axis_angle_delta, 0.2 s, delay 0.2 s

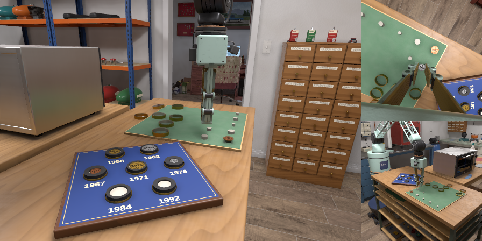R 985 -115 942, 2 0 -100, -95 -31 -1, 24. Base. Camera 291 -255 1155, 90 29 -31, 32 -95 2

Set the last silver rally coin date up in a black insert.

position: -12.4 0.6 0.1; rotation: 0.01 0.04 -1.00 20.1; gripper: 1.9
base: 0.0 0.0 0.0
